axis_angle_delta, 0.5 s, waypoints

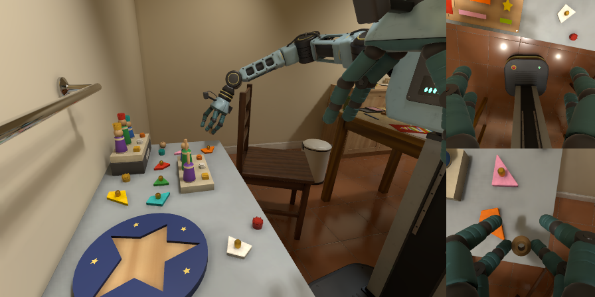R 400 -641 82, 50 0 -87, 0 -100 0, 43, tips 19 -29 131, 19 30 132, -19 21 133, -19 -19 133. L 432 58 296, 0 0 -100, 0 -100 0, 112, tips 19 66 131, 19 -66 131, -19 -66 131, -19 66 131. Base. Camera 700 203 368, -37 -84 -39, -92 39 2

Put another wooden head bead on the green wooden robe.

right position: 9.2 12.1 8.9; gripper: 4.3; thumb: 0.0 0.0 0.0; index: 0.0 0.0 0.0; middle: 0.0 -0.5 -0.1; ring: 0.0 0.4 -0.1
left position: 0.0 0.0 0.0
base: 0.0 0.0 0.0
